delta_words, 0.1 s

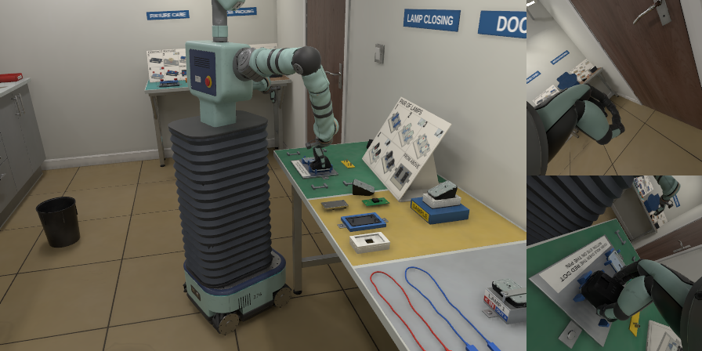R 206 611 1585, 15 99 3, -21 0 98, 42, tips 12 10 104, 17 65 105, 4 65 104. L 45 533 2365, 24 94 24, -12 27 -96, 0, tips 15 -33 90, 17 -42 91, 6 -37 57. Base. Camera 652, -2 38 92, 100 4 0

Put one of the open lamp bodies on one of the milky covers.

R down 12 near 1 tipaway 0 close 14t504538488i500477494m500488497 L right 0 tipaway 0t501498499i500502500m500500500 B500500500
